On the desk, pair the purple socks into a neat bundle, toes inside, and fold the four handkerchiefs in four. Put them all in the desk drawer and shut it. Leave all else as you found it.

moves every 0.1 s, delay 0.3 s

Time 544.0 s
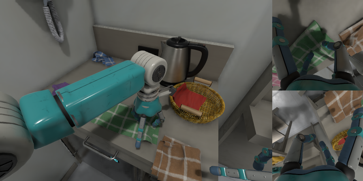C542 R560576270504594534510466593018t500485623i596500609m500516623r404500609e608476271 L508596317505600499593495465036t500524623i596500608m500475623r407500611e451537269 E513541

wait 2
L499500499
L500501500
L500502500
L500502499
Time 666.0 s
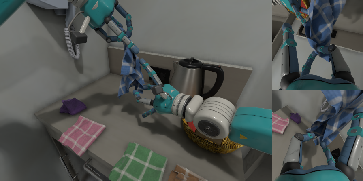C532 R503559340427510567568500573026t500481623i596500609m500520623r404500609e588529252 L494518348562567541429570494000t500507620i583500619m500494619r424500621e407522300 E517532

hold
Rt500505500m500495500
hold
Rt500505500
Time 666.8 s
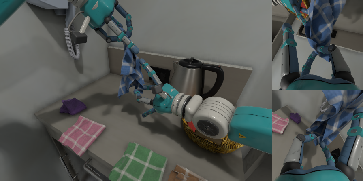C532 R503559340427510568568500573017t500485623i596500609m500516623r404500609e588529252 L494518348562567541429570494000t500507620i583500619m500494619r424500621e407522300 E517532

Rt500505500m500495500
Rt500505500m500495500
Rt500505500m500494500
Rt500505500m500493501
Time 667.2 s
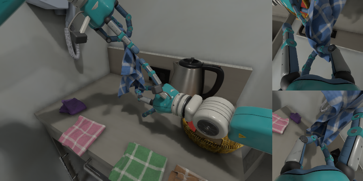C532 R503559340427510568568500573008t500490623i596500609m500511623r404500609e588529252 L494518348562567541429570494000t500507620i583500619m500494619r424500621e407522300 E517532

Rt500506499m500492501
Rt500505498m500491499
Rt500510494i499500501m500483492r501500501
Rt500516490i497500503m500474485r503500503
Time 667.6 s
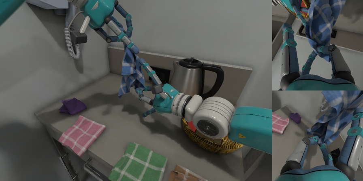C532 R503559340427510568568500573000t500495624i596500609m500507625r404500609e588529252 L494518348562567541429570494000t500507620i583500619m500494619r424500621e407522300 E517532

Rt500520486i495500504m500468479r506500505
Rt500520487i495500504r506500505
Ri495500504r506500504
Ri495500504r505500504
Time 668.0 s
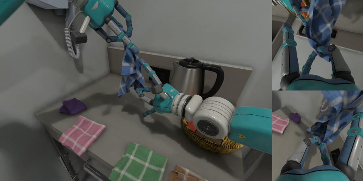C532 R503559340427510568568500573000t500496625i595500609m500505627r405500610e588529252 L494518348562567541429570494000t500507620i583500619m500494619r424500621e407522300 E517532

Ri494500504r506500504
Ri494500504r506500504
Ri494500504m500469479r504500502
Ri494500503r503500502
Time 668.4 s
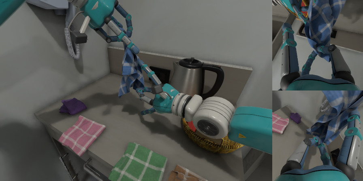C532 R503559340427510568568500573000t500497624i590500613m500505627r411500615e588529252 L494518348562567541429570494000t500507620i583500619m500494619r424500621e407522300 E517532

Ri494500503r503500502
Ri495500503r504500502
Ri495500502r501500501
Ri496500502
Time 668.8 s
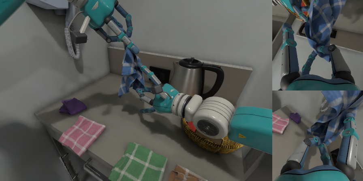C532 R503559340427510568568500573000t500497624i583500618m500505627r417500619e588529252 L494518348562567541429570494000t500507620i583500619m500494619r424500621e407522300 E517532

Rr501500500
Rr498500498
hold
Rr501500500
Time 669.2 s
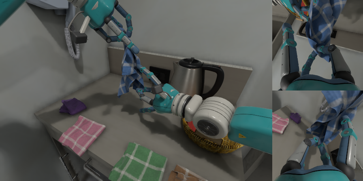C532 R503559340427510568568500573000t500497624i577500621m500505627r419500620e588529252 L494518348562567541429570494000t500507620i583500619m500494619r424500621e407522300 E517532

Rr504500502
Rr505500503
Rr505500502
hold
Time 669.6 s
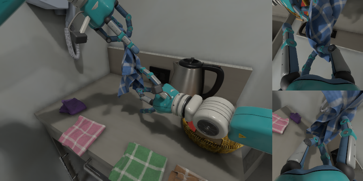C532 R503559340427510568568500573000t500497624i575500622m500505627r418500619e588529252 L494518348562567541429570494000t500507620i583500619m500494619r424500621e407522300 E517532

hold
hold
hold
hold
hold
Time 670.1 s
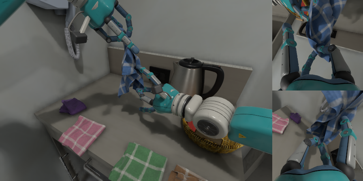C532 R503559340427510568568500573000t500497624i575500622m500505627r425500622e588529252 L494518348562567541429570494000t500507620i583500619m500494619r424500621e407522300 E517532

hold
hold
hold
hold
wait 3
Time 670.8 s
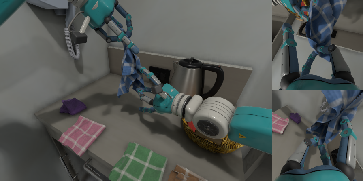C532 R503559340427510568568500573000t500497624i575500622m500505627r425500622e588529252 L494518348562567541429570494000t500507620i583500619m500494619r424500621e407522300 E517532

hold
hold
hold
hold
hold
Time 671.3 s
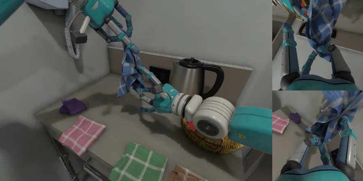C532 R503559340427510568568500573000t500497624i575500622m500505627r425500622e588529252 L494518348562567541429570494000t500507620i583500619m500494619r424500621e407522300 E517532

hold
R501495498499501498500 L498499501
R503490496497501496500 L496499503
R506485494495502495500 L494499504
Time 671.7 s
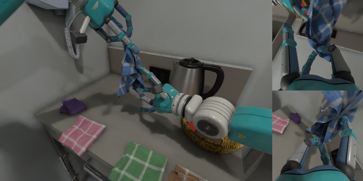C532 R503559340427510568568500573000t500497624i575500622m500505627r425500622e588529252 L494518348562567541429570494000t500507620i583500619m500494619r424500621e407522300 E517532

R507481493493503494500 L493500505
R506479493492503492500 L493501505
R506478493492503491500 L492502505
R506478493492503492500 L492503506
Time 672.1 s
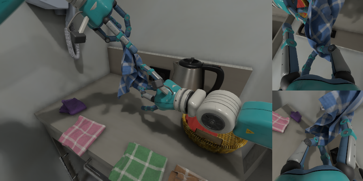C532 R505556339429517568569500572000t500497624i575500622m500505627r425500622e591530250 L493518350562567541429570494000t500507620i583500619m500494619r424500621e406522299 E517532

R505479493491503492500 L493503505
R503479494491503492500 L494503504
R502479495491504492500e497492510 L494504504
R502480495491505492500 L494504504
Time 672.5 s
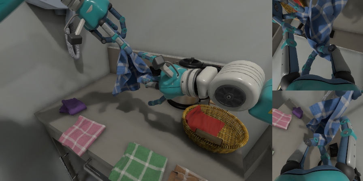C532 R508547336435534568573500569000t500497624i575500622m500505627r425500622e593531247 L490519353562567541429570494000t500507620i583500619m500494619r424500621e404522299 E517532

R501480495491504493500 L495505503
R501481495490504493500 L496507503
R501481495490504492500 L496508502
R500482496491504493500 L496507502
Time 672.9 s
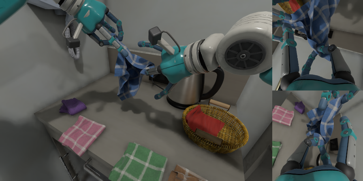C532 R510539334444551566577500564000t500497624i575500622m500506628r425500622e593527252 L487522355562567541429570494000t500507620i583500619m500494619r424500621e402522297 E517532

R499484496492504494500 L497507501
R499488497494503495500 L498506500
R499491498496502496500 L499504500
R499494499498501498500 L499501500
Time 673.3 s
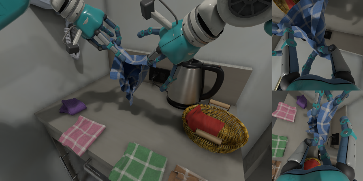C532 R510531332455565561580501560000t500497624i575500622m500506628r425500622e591519259 L485525356562567541429570494000t500507620i583500619m500494619r424500621e401523296 E517532

hold
hold
hold
hold
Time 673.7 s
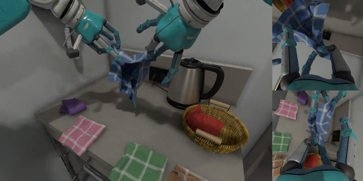C532 R510528331461572558582500557000t500497624i575500622m500506628r425500622e589514263 L485528357562567541429570494000t500507620i583500619m500494619r424500621e400524295 E517532

hold
hold
hold
hold
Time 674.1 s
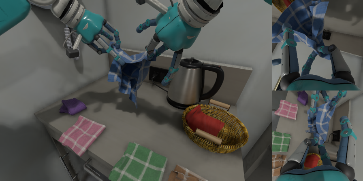C532 R510528331461572557582500557000t500497624i575500622m500506628r425500622e589514263 L485528357562567541429570494000t500507620i583500619m500494619r424500621e400524295 E517532

hold
hold
hold
hold
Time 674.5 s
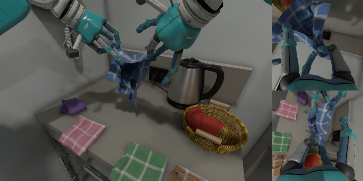C532 R510528331461572557582500557000t500497624i575500622m500506628r425500622e589514263 L485528357562567541429570494000t500507620i583500619m500494619r424500621e400524295 E517532

hold
hold
Lt500495496i504500497m500509494r497500499
Lt500504500m500497500r488500494
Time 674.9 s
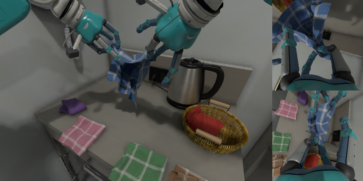C532 R510528331461572557582500557000t500497624i575500622m500506628r425500622e589514263 L485528357562567541429570494000t500507620i583500619m500494619r424500621e400524295 E517532

Lt500513502i509500493m500486503r482500489
Lt500515503i509500493m500483504r486500491
Lt500512503i508500494m500485504r489500492
Lm500492502
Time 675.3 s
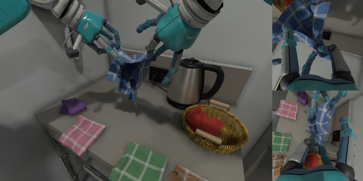C532 R510528331461572557582500557000t500497624i575500622m500506628r425500622e589514263 L485528357562567541429570494000t500508620i583500619m500494619r421500620e400524295 E517532

Li505500496
Lm500499500
hold
hold
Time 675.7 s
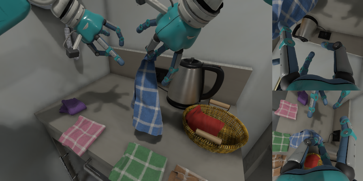C532 R510528331461572557582500557000t500497624i575500622m500506628r425500622e589514263 L485528357562567541429570494029t500522623i588500615m500479623r406500611e400524295 E517532

hold
Li503500497
hold
hold
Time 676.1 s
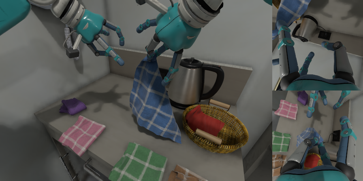C532 R510528331461572557582500557000t500497624i575500622m500506628r425500622e589514263 L485528357562567541429570494032t500523623i590500614m500477623r404500609e400524295 E517532

Li504500497
hold
hold
Li503500497
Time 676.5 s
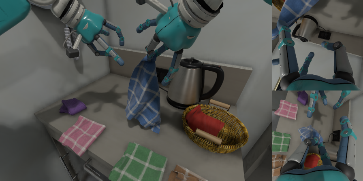C532 R510528331461572557582500557000t500497624i575500622m500506628r425500622e589514263 L485528357562567541429570494032t500523623i589500614m500477623r404500609e400524295 E517532

R500498499 L498497498t500498500i504500497m500501500
R500497499499501500500 L495492498t500494498i502500498m500508497r501500500
R499495499 L491487499t500499500i504500497m500501500r500500499
R499494499499501499500 L487484499t500494498i502500498m500509497r501500501
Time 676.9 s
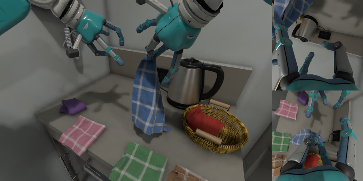C532 R510528331461572557582500557000t500497624i575500622m500506628r425500622e589514263 L485528357562567541429570494032t500523623i593500612m500477623r404500609e400524295 E517532

R499493499499501499500 L485486499499499499500t500500501i503500497m500499501r498500499
R499492500498501499500 L484491499495498497500t500494498i500500499m500507497r501500501e493500496
R499492500498501498500 L483496499492497495500t500502501i502500498m500497502r500500499
R498492499498501498500 L484500499489496493500
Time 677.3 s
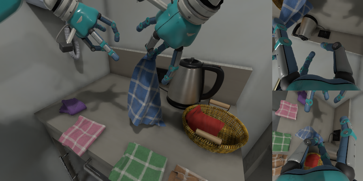C532 R510527331462573557583500556000t500497624i575500622m500506628r425500622e588513264 L481523356562567541429570494025t500519622i594500610m500481622r405500609e397522295 E517532

R498492499498501499500 L484502499488496492500r497500497
R498492499498501499500 L485503498488496491500r497500497
R499492499498501499500 L486503498488495491500
R498492500498501499500 L487504497487495492500m500499500
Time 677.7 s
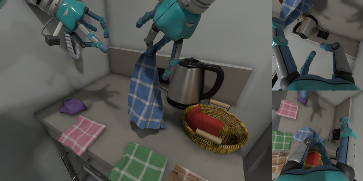C532 R510524332464575556584500555000t500497624i575500622m500506628r425500622e587510266 L475521356565567537433573485020t500517622i595500609m500484622r407500611e394522293 E517532

R499492500498501499500 L489505496487496492500
R499492500499502499500 L492505496487496491500
R498492500499502499500 L494505495488496491500
R498493499498501499500 L495506494488495492500
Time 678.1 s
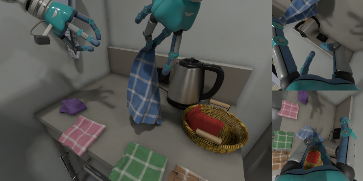C532 R509521331466577554584500553000t500497624i575500622m500506628r425500622e585507268 L469523355571564529445576466025t500519623i597500608m500481623r407500612e392524289 E517532

R498492499498501499500 L496506493487495492500
R498492500498501498500 L496507493487496492500
R498492500498502498500e492496503 L496508494488496492500
R498492500498502499500 L497510494488496491500
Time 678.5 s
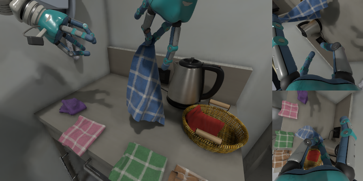C532 R509518332468579552586500551000t500497624i575500622m500506628r425500622e583505270 L465526353578559521459574446026t500520623i597500608m500480623r408500612e391527285 E517532

R498492500498501499500 L497510494488495491500
R498492500498501499500 L497511493488495492500
R498493500498502499500 L497511494488496492500
R497493500498502499500 L497511494487496491500
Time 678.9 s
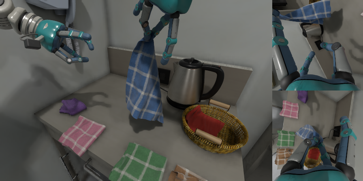C532 R508516332471582550587500549000t500497624i575500622m500506628r425500622e580502272 L464531351584551516473566430026t500520623i597500608m500480623r408500612e392532281 E517532

R497492500498501499500 L497512494487496491500
R498492500498501499500 L498513494488495492500
R498492501498502499500 L498512494488495492500
R497493501498502499500 L498512494488496492500
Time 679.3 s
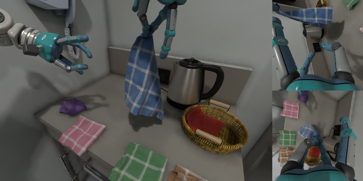C532 R507513332474584548588500547000t500497624i575500622m500506628r425500622e578499273 L463536348590543512486554417026t500520623i597500608m500480623r408500612e393536276 E517532

R497492500498501499500 L498513494488496492500
R497492500499501499500 L499513494487496492500
R497493500499502499500 L501512494487496491500
R497493501498503499500 L503514493488495491500
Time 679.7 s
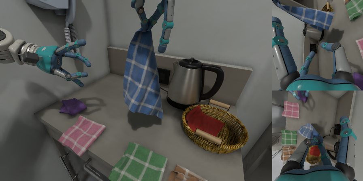C532 R506510333476586546589500545000t500497624i575500622m500506628r425500622e575496275 L462542346594533511498538408026t500520623i597500608m500480623r408500612e395540271 E517532

R496493501498503499500 L504514492489495492500
R496494501499502499500 L504513492489496493500
R497495500499502500500 L504511493490497494500
R498496500499502500500 L504508495492497495500
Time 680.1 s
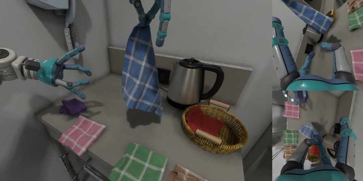C532 R505508333479587545590500543000t500497624i575500622m500506628r425500622e573492276 L462547344596524512507521402026t500520623i597500608m500480623r408500612e398544265 E517532

R499496500 L503505496495498496500
R499497499 L501502497
hold
hold
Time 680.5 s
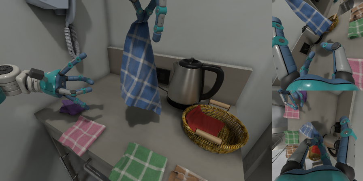C532 R504506334481588543592500540000t500497624i575500622m500506628r425500622e570490277 L464553341598515515514503401026t500520623i597500608m500480623r408500612e401547261 E517532

hold
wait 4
R500498500500498499500
R500498500501495497500
R500498501502493496500
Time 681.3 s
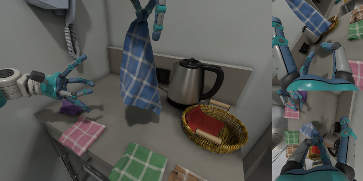C532 R504506334481588543592500540000t500497624i575500622m500506628r425500622e570490277 L464554340598514515515501401026t500520623i597500608m500480623r408500612e402547260 E517532

R500499501502491495500
R500499501502489494500
R499498501503488494500
R499497501503488494500
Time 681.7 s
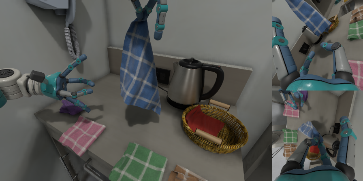C532 R504505334481588543589496546000t500497624i575500622m500506628r425500622e570489277 L464554340598514515515501401026t500520623i597500608m500480623r408500612e402547260 E517532

R500498500502488494500e500499500
R500498500502488494500
R500498501503488494500
R500498501503488494500
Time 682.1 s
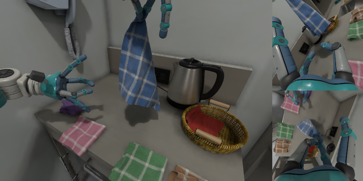C532 R504505335482588543579487560000t500497624i575500622m500506628r425500622e571486278 L464554340598514515515501401026t500520623i597500608m500480623r408500612e401547260 E517532

R500498501503488494500
R500498501503488494500
R499498501503488494500
R499498501503488494500
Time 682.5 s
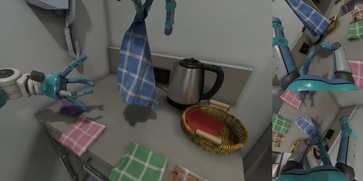C532 R504505336482588543565478573000t500498624i575500622m500506628r425500622e571485278 L464554340598514515515501401026t500520623i597500608m500480623r408500612e402547260 E517532

R500498501502488494500
R500498501502488494500
R500498501503488494500
R500498501503488494500
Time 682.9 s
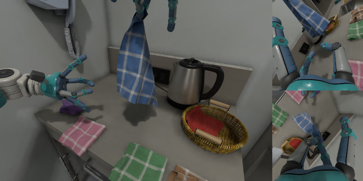C532 R504505337482588543548469582000t500497624i575500622m500506628r425500622e572482278 L464554340598514515515501401026t500520623i597500608m500480623r408500612e402547260 E517532

R500498501503487494500
R500498501503487494500e500500500
R499498501503488494500
R499498500502488494500
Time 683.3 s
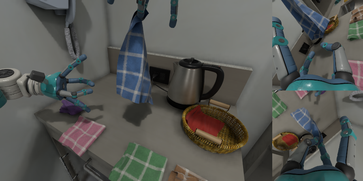C532 R504505338482588543528463588000t500498624i575500622m500506628r425500622e572480278 L464554340598514515515501401026t500520623i597500608m500480623r408500612e402547260 E517532

R499498500502488494500
R500498501503488494500
R500498501503488494500
R500498501503488494500
